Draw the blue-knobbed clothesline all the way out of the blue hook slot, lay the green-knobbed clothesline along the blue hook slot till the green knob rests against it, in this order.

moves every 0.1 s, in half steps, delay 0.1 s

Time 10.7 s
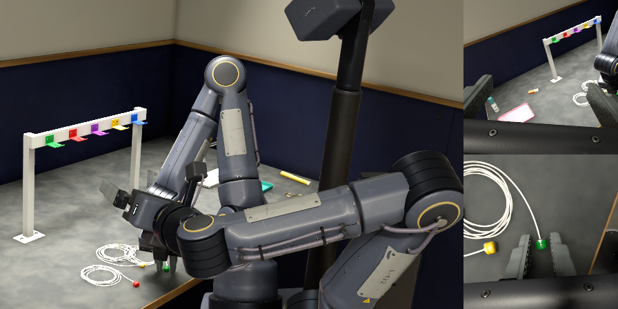C518 R478700641507590543599500485021e502583652 L470606527449507586581537546110e574578485

R503500500
R503500500
hold
hold
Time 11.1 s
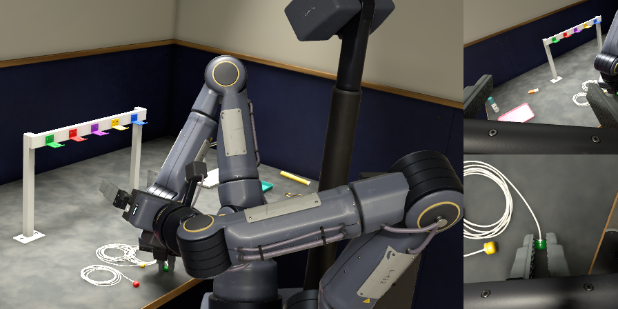C518 R478700641507590543599500485012e502583651 L470606527449507586581537546110e574578485

hold
R502492501
R502484504500498500500
R503476515503490497500
R504470529504480493500
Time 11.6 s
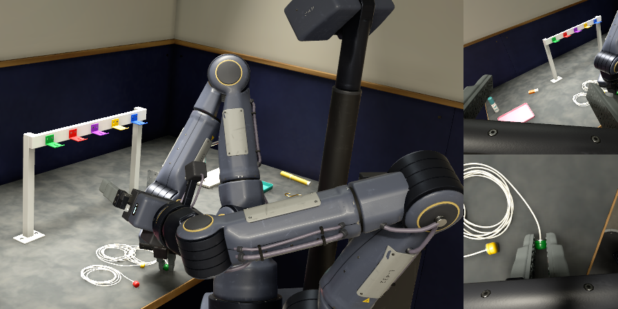C518 R478698642506590543599500486012e505581649 L470606527449507586581537545110e574578485

R504468548506466490500
R505470562509454486500
R506474573511442481500
R506474580512434476500
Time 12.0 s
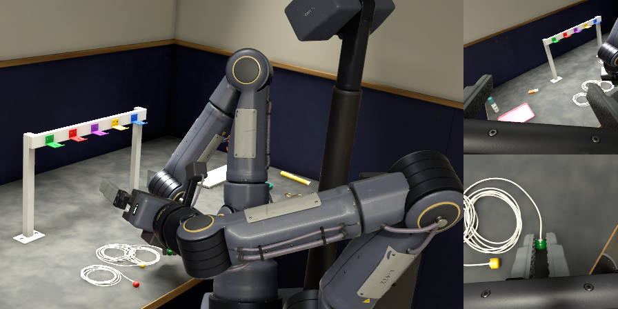C518 R479692651502588548599492510012e515573631 L470606527449507586581537546110e574578485

R503474581513434475500
R500472578516434474500e504494454
R497470576517432473500
R495468571516432472500
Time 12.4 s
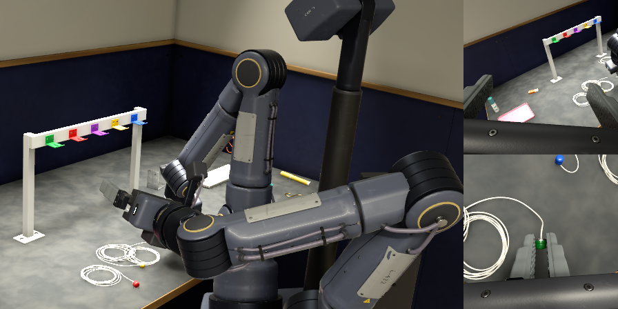C518 R479686669492583555580472554012e519570619 L470606527449507586581537546110e574578485

R493466567517434470500
R492464566520436470500
R490464562523438470500
R488462561524436468500
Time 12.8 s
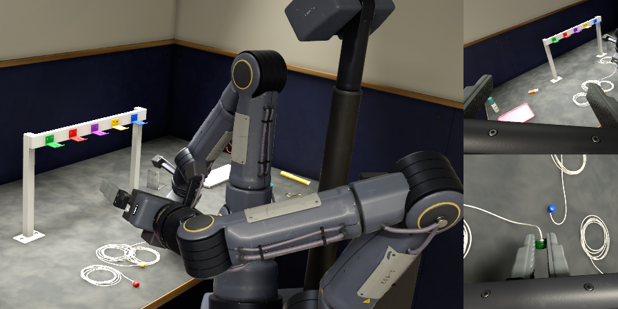C518 R477679684481578559537450578012e518570615 L470606527449507586581537545110e574578485

R485458558524438468500
R485458555524440468500
R483458551525442467500
R482456550527442468500
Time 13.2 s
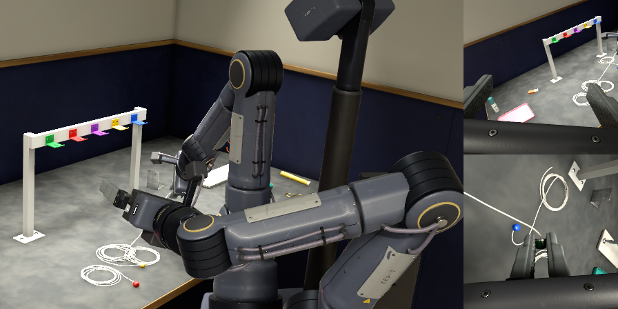C518 R474671697471573562485433572012e517570615 L470606527449507586581537546110e574578485

R482456550530442468500
R480456549531444466500
R478454544531446466500
R477452543534446466500
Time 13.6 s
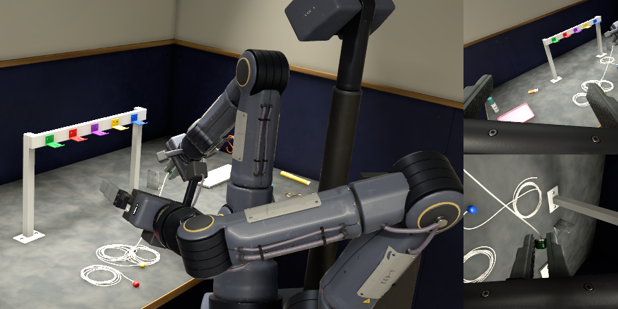C518 R470662708461568562441430540012e521570619 L470606527449507586581537545110e574578485

R475450542537444466500
R475450542537446466500
R475450542537448466500
R475448539540450465500
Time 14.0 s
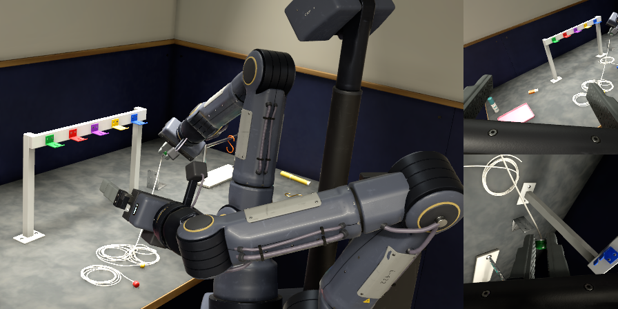C518 R464651717453563562417445493012e524571624 L470606527449507586581537545110e574578485

R472446537541450464500
R473448535540452465500
R476454532539456470500
R478460526532464474500
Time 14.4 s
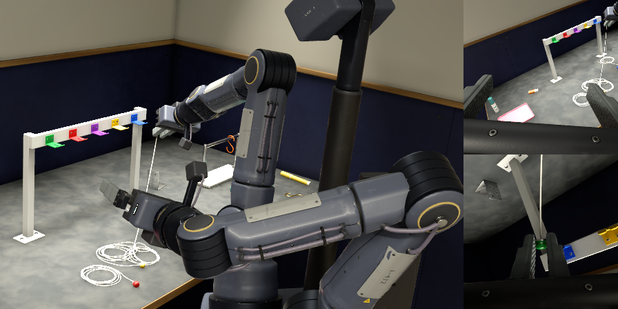C518 R459640725446558560418477449012e525572629 L470606527449507586581537545110e574578485

R485470518523474482500e501504514
R491480511515484489500e504502511
hold
R502496501
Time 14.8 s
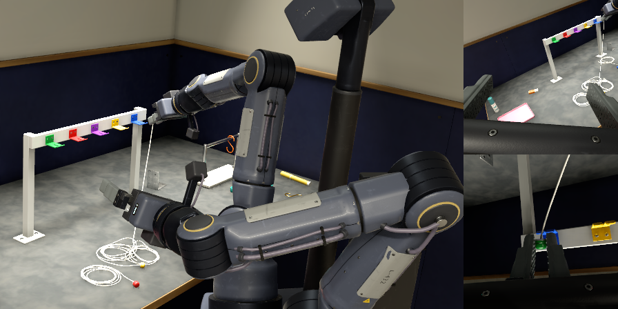C518 R455634730441556559429499430012e525573632 L470606527449507586581537545110e574578485

R503500500500500500500
hold
hold
R498498499
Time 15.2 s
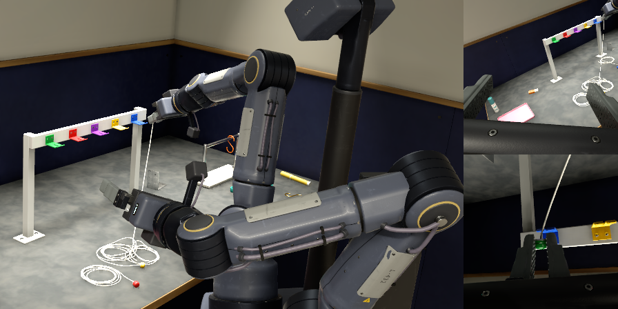C518 R455634730441556559429500429012e525573632 L470606527449507586581537546110e574578485

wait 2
R503498500
hold
R497500503497500497500
R492502506494500495500
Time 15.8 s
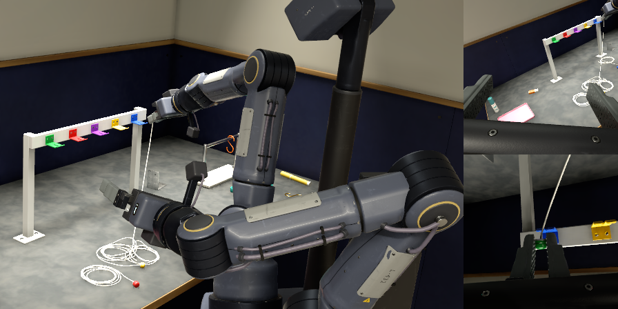C518 R455634730441556559429500429012e525573632 L470606527449507586581537545110e574578485

R485504511491500489500
R480504515486500486500
R482504516484500484500
R483502514484500484500
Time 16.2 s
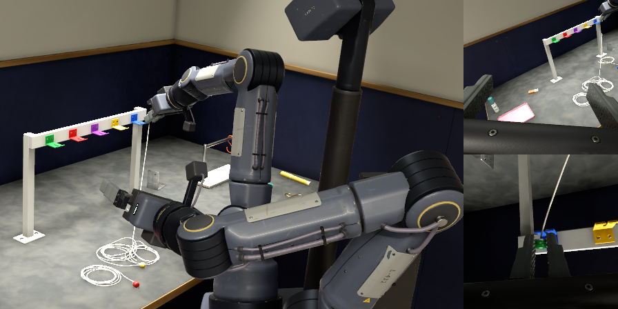C518 R452634733446564554429500429012e518573634 L470606527449507586581537546110e574578485

R484502510486500486500
R482500509486500486500
R484500507487500487500
R486502507489500488500
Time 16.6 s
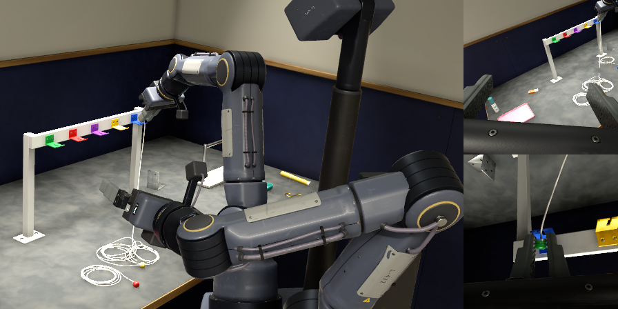C518 R447635735454576546429500429012e509576639 L470606527449507586581537546110e574578485

R491504505492500494500
R496506502495500496500
R498504499
R500502500
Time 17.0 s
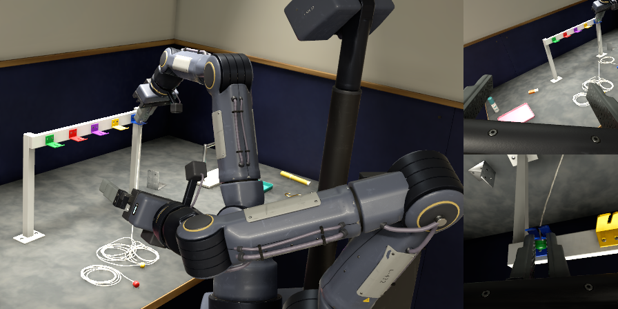C518 R445637737459581541429500429012e503578643 L470606527449507586581537546110e574578485

hold
hold
hold
hold
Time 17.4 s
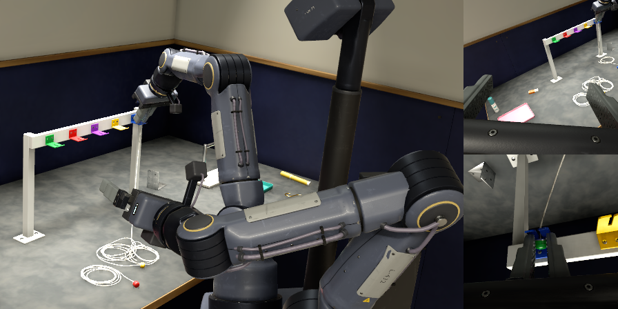C518 R445637737459581541429500429012e503578643 L470606527449507586581537545110e574578485

hold
R503496497
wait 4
R501498498500500500515
hold
hold
hold
R503498500
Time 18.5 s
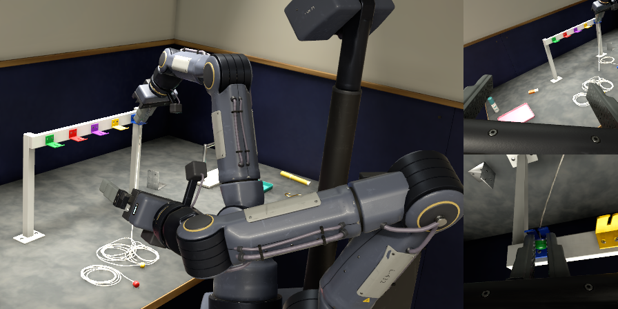C518 R445637736459581541429500429012e503578643 L470606527449507586581537545110e574578485

hold
R501496498
R503492497
R507486495
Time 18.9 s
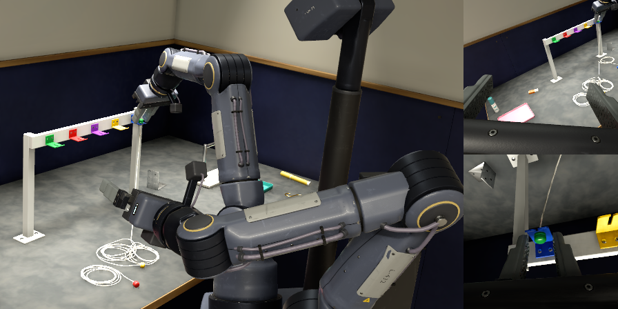C518 R445637737459581541429500429027e503578643 L470606527449507586581537545110e574578485

R513478487502500501500
R520468480503500503500
R530460468505500507500
R539456462506500508500
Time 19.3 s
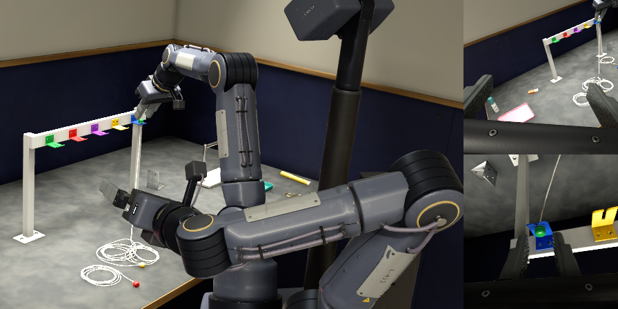C518 R447632734458581542429500429027e507576640 L470606527449507586581537545110e574578485

R541458461508500506500
R536464463508500506500
R527474471505500507500
R517484483
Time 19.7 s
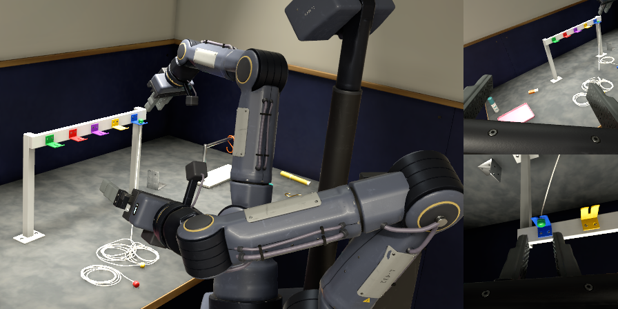C518 R455624726454576547429500429027e523573632 L470606527449507586581537545110e574578485

R506492492502500501500
hold
hold
hold
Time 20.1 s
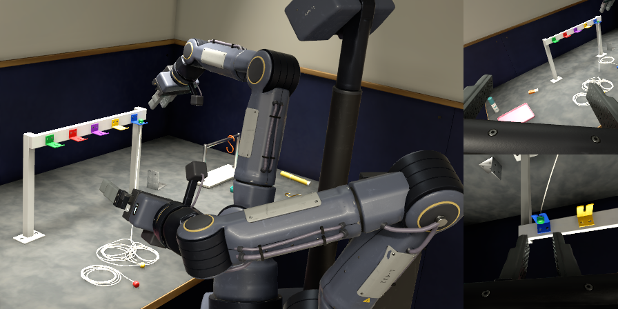C518 R457622724453574548429500429027e527572630 L470606527449507586581537545110e574578485

hold
hold
hold
hold
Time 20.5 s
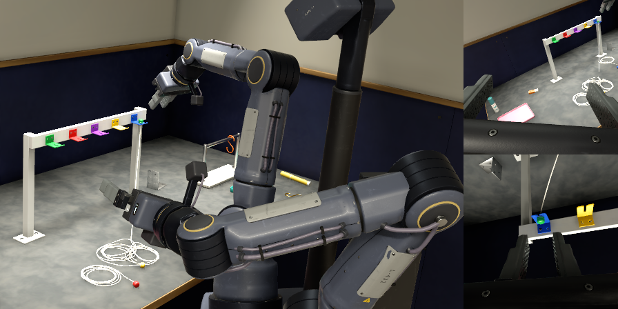C518 R457622724453574548429500429027e527572630 L470606527449507586581537545110e574578485

hold
hold
hold
hold
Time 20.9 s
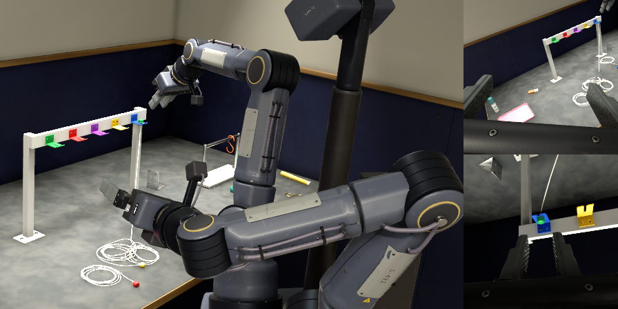C518 R457622724453574548429500429027e527572630 L470606527449507586581537545110e574578485

done
